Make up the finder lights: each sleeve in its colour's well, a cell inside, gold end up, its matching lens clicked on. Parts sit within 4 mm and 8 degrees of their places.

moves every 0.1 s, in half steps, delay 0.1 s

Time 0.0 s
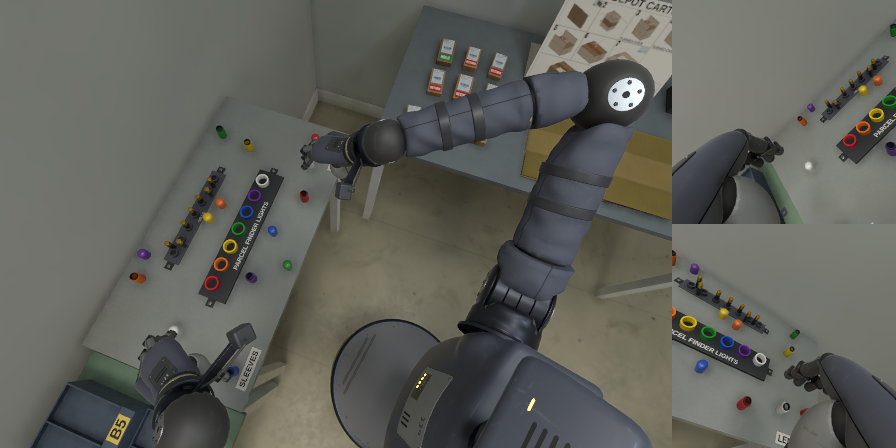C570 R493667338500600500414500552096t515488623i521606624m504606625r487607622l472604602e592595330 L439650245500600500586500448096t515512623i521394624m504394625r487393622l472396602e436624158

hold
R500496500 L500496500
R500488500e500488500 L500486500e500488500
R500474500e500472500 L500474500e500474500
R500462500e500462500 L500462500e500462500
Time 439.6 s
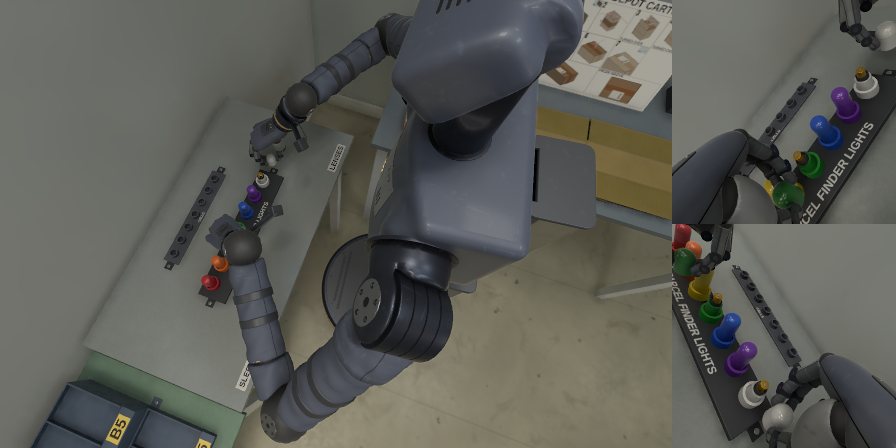C570 R450704369500600500402500480019t515530624i524563625m507564625r490541557l478541551e527664432 L434704318501600500573499432018t515471624i523438625m506436625r490459557l478459552e471674228

R470502476 L480504543t500487497m500507498r500498499l500499499
R486510488 L491516522502502500500
R495508495 L499512506
R500502498
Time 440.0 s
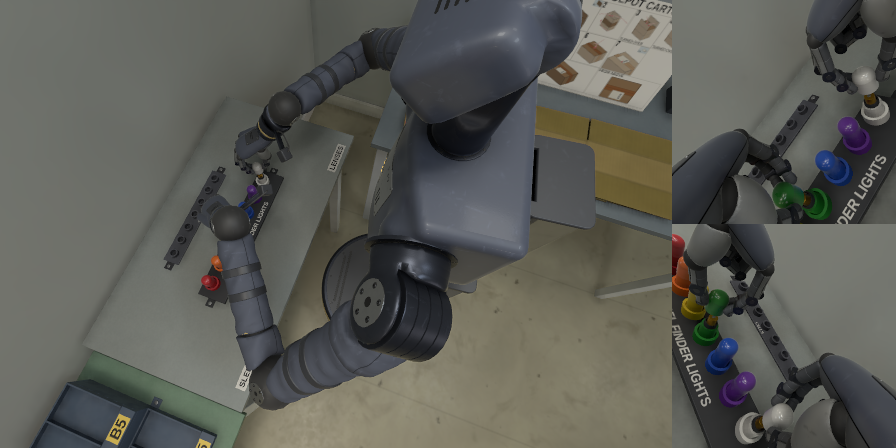C570 R444705364500600500402500480019t515530624i524563625m507564625r490543556l478541551e523667428 L430705326501600500572499430018t515471624i523438625m506436625r490457556l478458551e469675234

hold
hold
R500512500 L498510500
R502522500 L498520502
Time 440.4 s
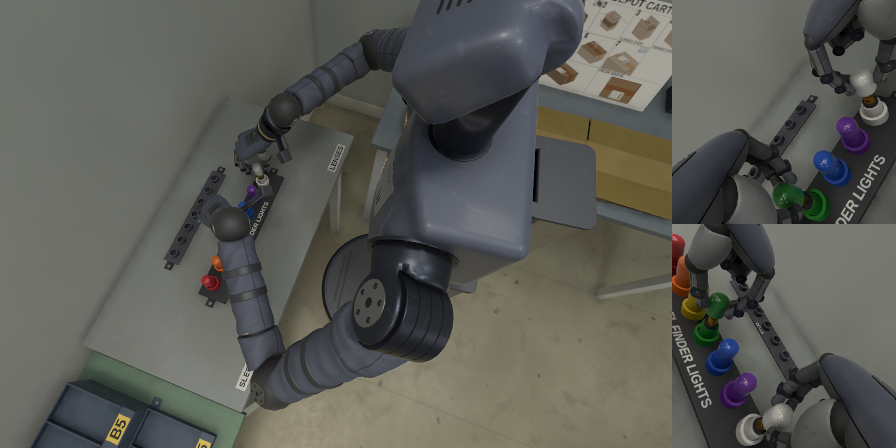C570 R444706364500600500402500480019t515530624i524563625m507564625r490543556l478541551e523667428 L430706326501600500572500430018t515471624i523438625m506436625r490457556l478458551e469675233

R502526498 L500524502
R502524500 L502524500
R500520500 L502520500
R500516500t503513496 L500514500
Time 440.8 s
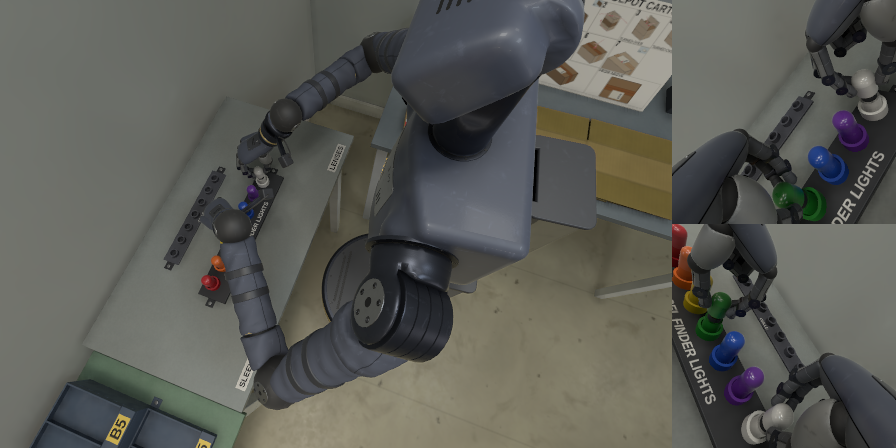C570 R444710364500600500402500480019t515530624i524563625m507564625r490543556l478541551e525669427 L430711326501600500572499430018t515471624i523438625m506436625r490457556l478458551e471677233

R500510500 L500510500
R500506500 L500508500
hold
hold
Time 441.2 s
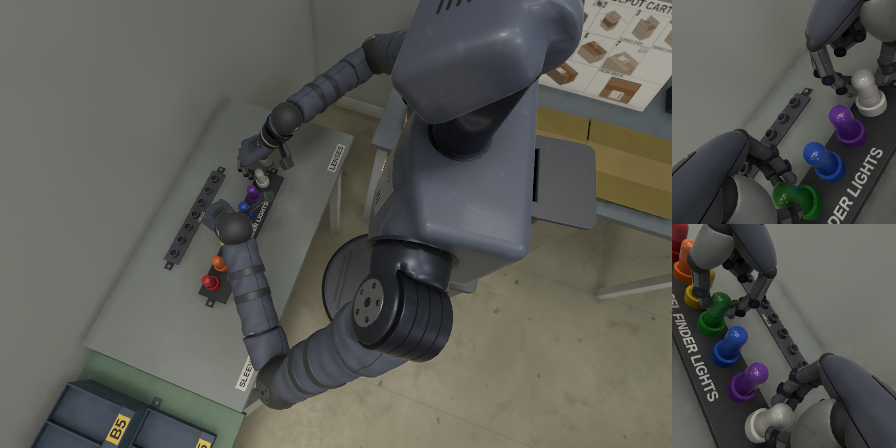C570 R444712364500600500402500480019t516531624i524564626m507564624r490543556l478541551e525669427 L430712327501600500572500430018t515471624i523438625m506436625r490457556l478458551e472677233

Rt501509498i499493498m500496499 Lt500490497i500504499m500506498
Rt500503499i500498499m500499499 Lt500497499i500501499m500502499
Rt500499500i500501500m500501500 Lt500501500i500499500m500499500
Rt500498500i500502500m500502500 Lt500502500i500498500m500498500
